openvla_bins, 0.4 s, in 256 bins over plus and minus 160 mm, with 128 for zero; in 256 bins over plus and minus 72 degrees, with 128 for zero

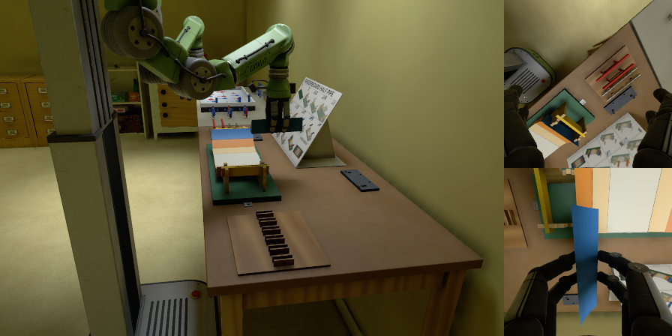R 77 -128 1106, -1 93 37, -16 -37 92, 22, tips 19 -18 147, 18 20 147, -18 20 146, -18 -18 146. L -212 -315 1480, 5 85 52, 52 -47 71, 126, tips 19 96 131, 18 -96 132, -18 -96 133, -18 96 133. Base. Camera 1259, 0 -93 -37

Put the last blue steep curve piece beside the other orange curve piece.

81 150 114 124 129 127 14 128 128 128 128 128 128 128 128 128 128 128 128 128 128 128 128 128 128 255 128 128 128 128 128 128 128 128 128 128 128 128 128 128 128
